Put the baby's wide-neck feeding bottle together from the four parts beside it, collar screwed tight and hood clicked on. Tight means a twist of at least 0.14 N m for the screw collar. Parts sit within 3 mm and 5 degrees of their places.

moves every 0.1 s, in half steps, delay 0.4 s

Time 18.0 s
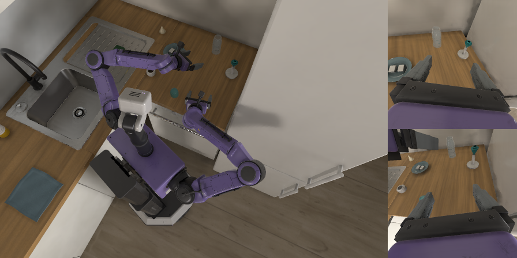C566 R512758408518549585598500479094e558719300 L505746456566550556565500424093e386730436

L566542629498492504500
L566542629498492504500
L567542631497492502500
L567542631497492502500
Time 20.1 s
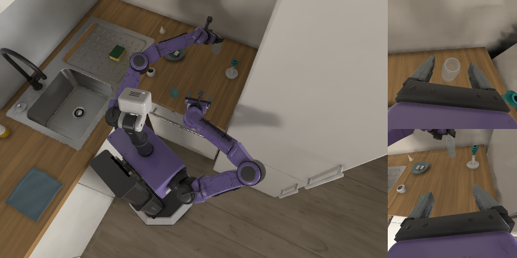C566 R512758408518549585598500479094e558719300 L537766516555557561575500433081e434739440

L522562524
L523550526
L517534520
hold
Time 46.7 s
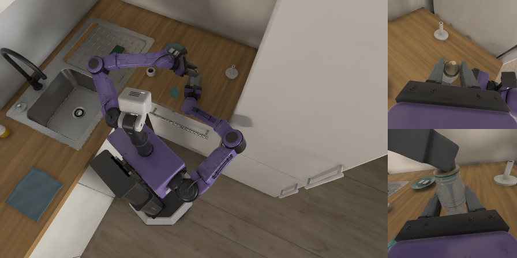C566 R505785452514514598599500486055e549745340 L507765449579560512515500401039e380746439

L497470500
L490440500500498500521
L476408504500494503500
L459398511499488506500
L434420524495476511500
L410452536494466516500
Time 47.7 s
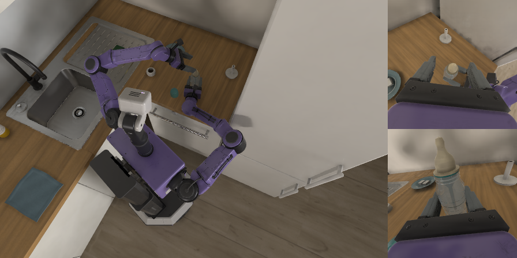C566 R505785452514514598599500486055e549745340 L500750451576562517522499403077e379743438

L382554551486450522500
L382574548485452520500
L386594546484452519500
L389606544484454519500
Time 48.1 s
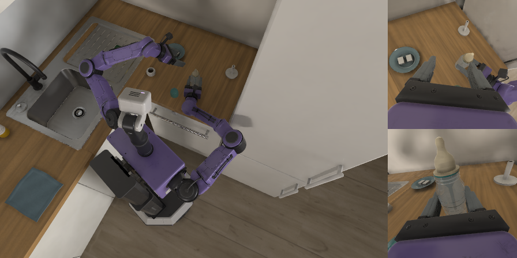C566 R505785452514514598599500486055e549745340 L483750459563571531545498411077e373745435

L391616543484454519500
L391620540483454517500
L394618537483456517500
L400612536484458516500
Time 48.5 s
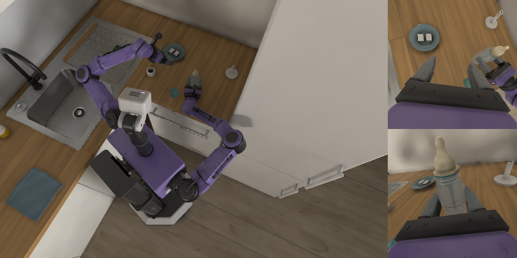C566 R505785452514514598599500486055e549745340 L465761466547579539567497425077e366753431

L416594530488464514500
L433576523490472510500
L456550514493482507500
hold
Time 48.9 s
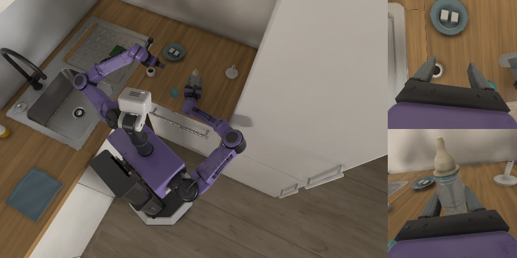C566 R505785452514514598599500486055e549745340 L450776472532585541581497441077e359763426

hold
hold
hold
hold
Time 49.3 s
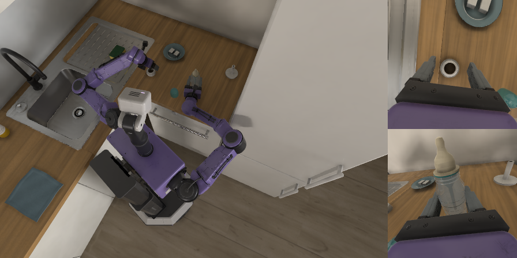C566 R505785452514514598599500486055e549745340 L438789476520590539590499456077e356769421

L502512496
L503524493
L503534493
L501538494
L500536497
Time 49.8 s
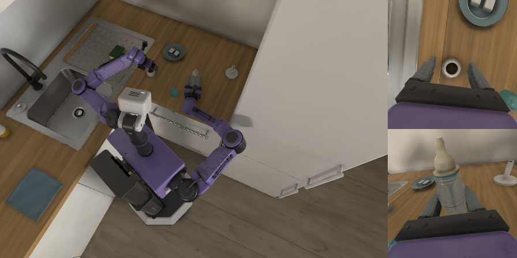C566 R505785452514514598599500486055e549745340 L438790476519590539590500457077e356769421

L500534497
L500524500
L500514500
hold
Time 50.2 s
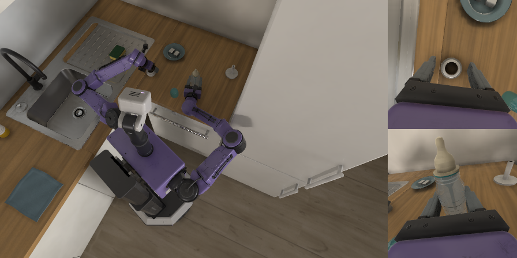C566 R505785452514514598599500486055e549745340 L438795476519590539590500457077e355770420

hold
hold
L500500500500500500473
hold
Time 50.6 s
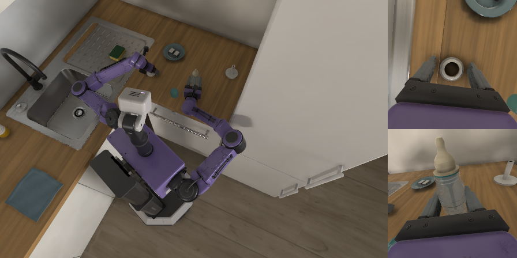C566 R505785452514514598599500486055e549745340 L438799475519590539590500457077e354772419

hold
hold
hold
hold
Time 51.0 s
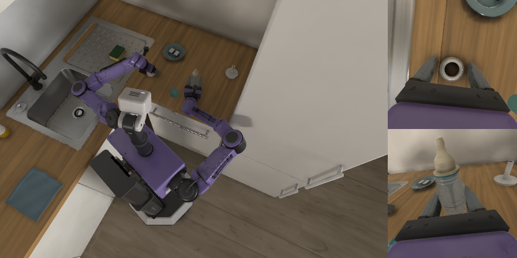C566 R505785452514514598599500486055e549745340 L438799475519590539590500457076e354772419

L508474497500504500500
L517444493500510500500
L531410488500516500500
L545388483500522500500
L560380478500530500500
L574380473500536500500
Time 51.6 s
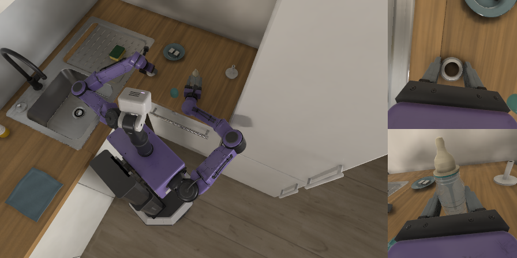C566 R505785452514514598599500486055e549745340 L438798475520590539590500456054e355772419

L587388468500542500500
L600398464500546500500
L606412460502548499500
L612426458502550499500
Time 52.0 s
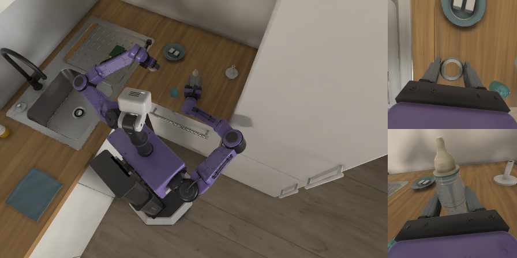C566 R505785452514514598599500486055e549745340 L445781473524590536584500445054e358765425

L614434457500550497500e571428531
L615440456499550498500e577434529
L617444455499550498500
L617448455499550498500
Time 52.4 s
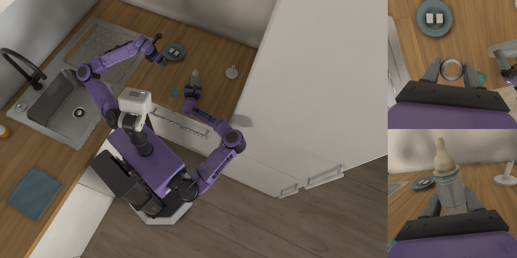C566 R505785452514514598599500486055e549745340 L458767468530590531571500429054e367752432

L617454455500546497500
L614464457500542497500
L608478459500536497500
L601490463499530498500
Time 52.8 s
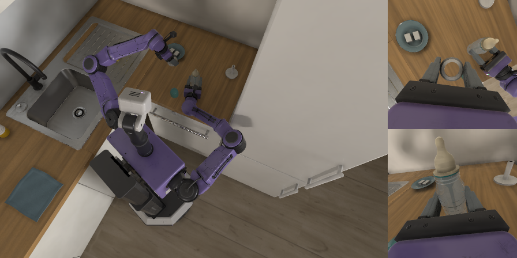C566 R505785452514514598599500486055e549745340 L478756461538590520546500411054e379740437

L592506467500524500500
L578522472500520500500
L557544480
L532560487500508497500
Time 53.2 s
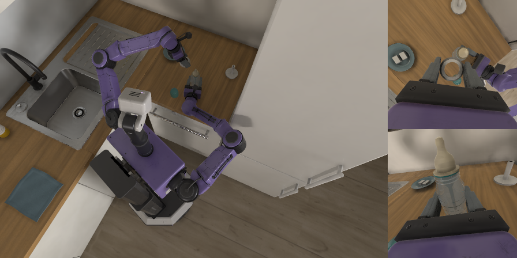C566 R505785452514514598599500486055e549745340 L495751454542590511526500403054e393732439

L514566495
L504562499
L500544500
hold
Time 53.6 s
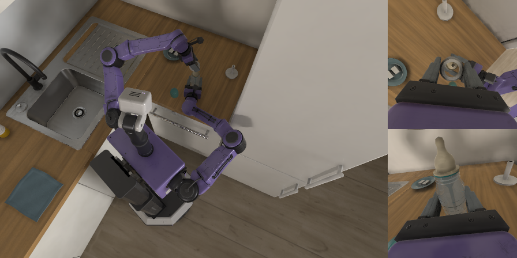C566 R505785452514514598599500486055e549745340 L507754450542590507516500401054e403729440

hold
hold
hold
L500502500
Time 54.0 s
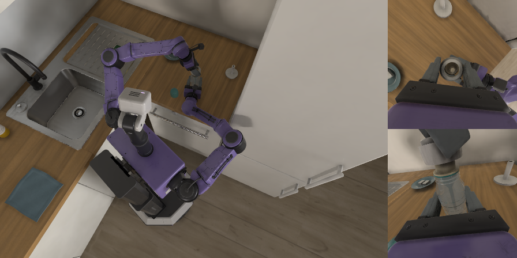C566 R505785452514514598599500486055e549745340 L508763449544590507515500401054e403733442

L500506500
L499510498
L499512498
L499514498
L499516498
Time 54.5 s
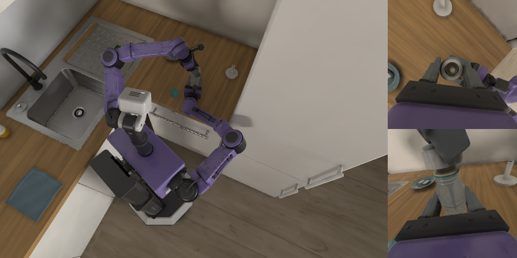C566 R505785452514514598599500486055e549745340 L508764449544590507515500401054e402734442

L500516500
L500516500
L500516500
L500512500
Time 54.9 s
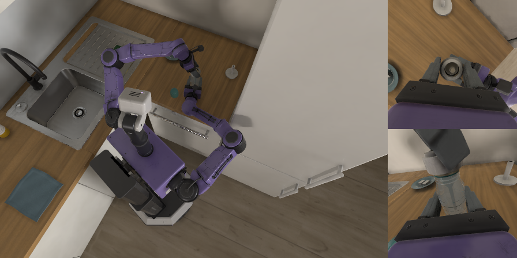C566 R505785452514514598599500486055e549745340 L508766449544590507515500401054e402734442

L500508500500500500523
hold
hold
hold
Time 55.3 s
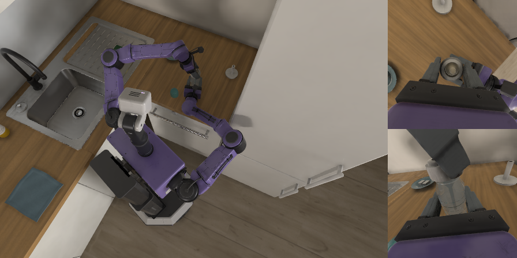C566 R505785452514514598599500486055e549745340 L508768449544590507515500401054e402735442

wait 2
L497502500498500514500
L493504500496498529500
L490506500491494546500
L489508498488484552500
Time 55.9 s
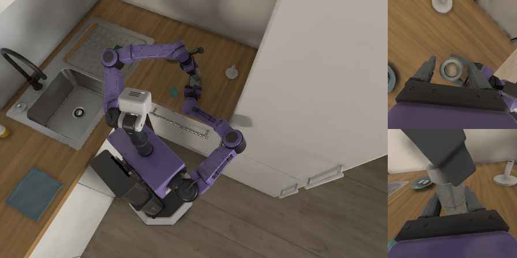C566 R505785452514514598599500486055e549745340 L508769449544590507515500401077e401736442

L490506497483460553500
L490504497483432549500
L493500497485406538500
L494500499490390524500
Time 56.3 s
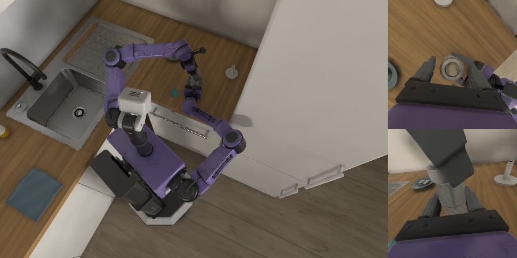C566 R505785452514514598599500486055e549745340 L507770449533594505515500401077e406732442

L497500500495382513500
L497500500497378507500
L498500501500378503500
L500500500500378500500e502512506
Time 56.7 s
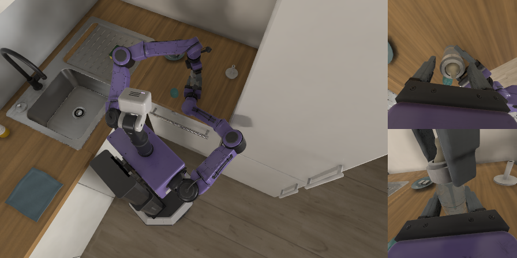C566 R505785452514514598599500486055e549745340 L505771449506600501543498410077e419726438

L500500500500378500500
L500500500500376500500
L500500500500376500500
L500500500500376500500
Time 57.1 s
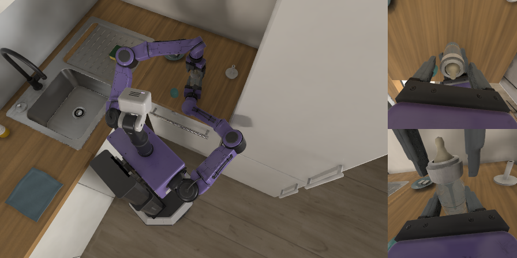C566 R505785452514514598599500486055e549745340 L505770449500600500589500454077e422725437

L500500500500378500500
L500500500501378502500
L500500500501380502500
L502500499500390500500
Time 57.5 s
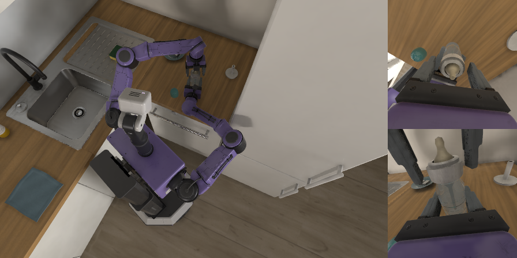C566 R505785452514514598599500486055e549745340 L505771449500600500598500518077e423727438

L502500499500420500500
L500500500500454500472
hold
hold
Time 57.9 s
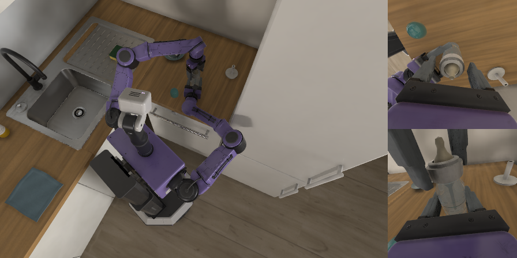C566 R505785452514514598599500486055e549745340 L505771449500600500567500575077e423728439

L500500500
hold
hold
L500500500500532500500
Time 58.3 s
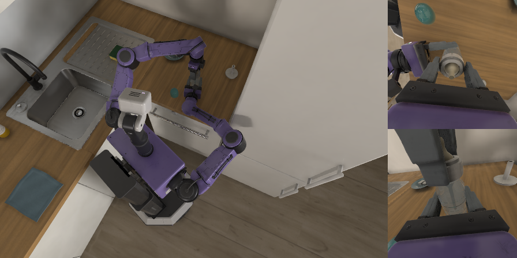C566 R505785452514514598599500486055e549745340 L505771449500600500537500593054e423729439

L500500500500566500500
L500500500500604500500
L500500500500628500500
L500500500500644500500
L500500500500650500500
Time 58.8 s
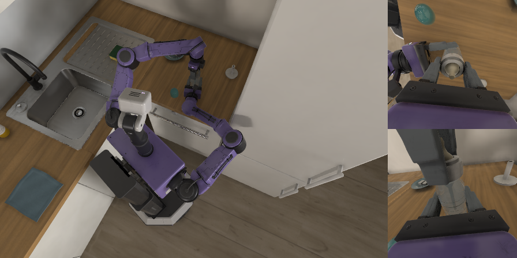C566 R505785452514514598599500486055e549745340 L505771449500600500543500590054e423729439

L500500500500652500500
L500500500500654500500
L500500500500654500500
L500500500500654500500
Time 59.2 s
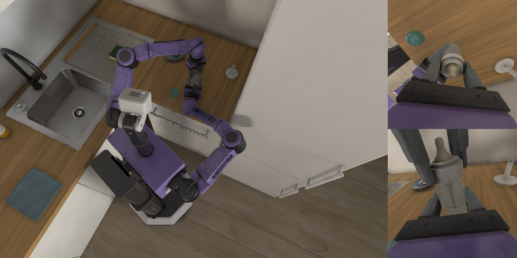C566 R505785452514514598599500486055e549745340 L505771449500600500590500544054e423727438

L500500500500654500500
L500500500500654500500
L500500500500654500500
L500500500500654500500
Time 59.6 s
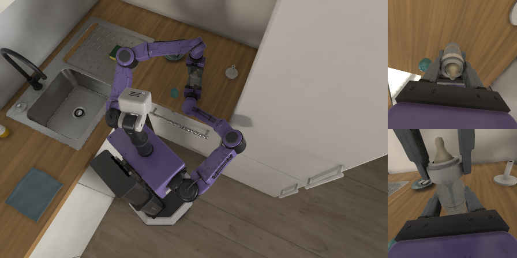C566 R505785452514514598599500486055e549745340 L505771449500600500593500464054e423726438

L500500500500654500500
L500500500500654500500
L500500500500654500500
L500500500500654500500
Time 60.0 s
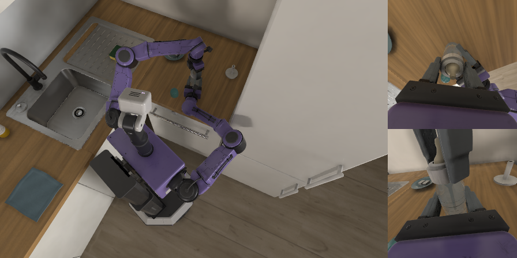C566 R505785452514514598599500486055e549745340 L505771449500600500537500407054e422725437

L500500500500654500500
L500502500500654500500
L500502500500654500500
L500502500500652500500
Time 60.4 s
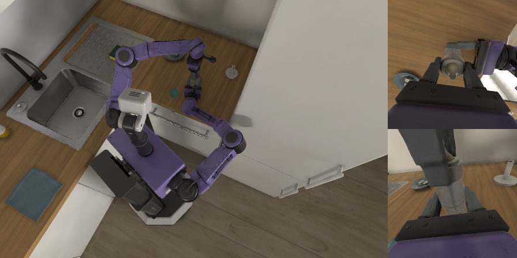C566 R505785452514514598599500486055e549745340 L505771449500600500457500410054e422724437

L500500500500644500500
L500500500500630500500
L500500500500592500500
L500500500500552500514
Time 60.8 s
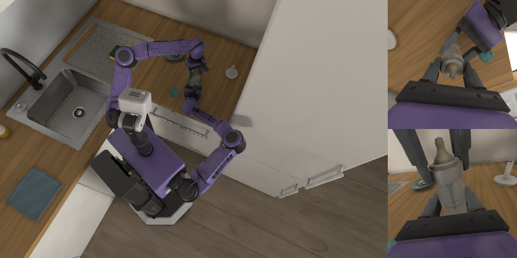C566 R505785452514514598599500486055e549745340 L505771449500600500404500471054e422723436

hold
hold
hold
L500500500500496500500
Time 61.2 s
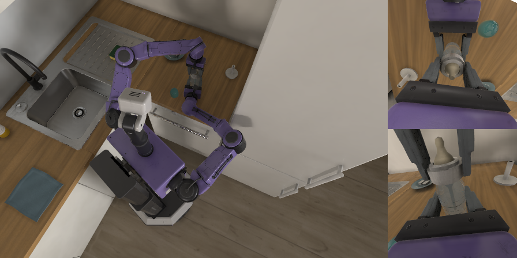C566 R505785452514514598599500486055e549745340 L505771449500600500406500534054e422723436

L500500500500466500500
L500500500500430500500
L500500500500392500500
L500500500500364500500
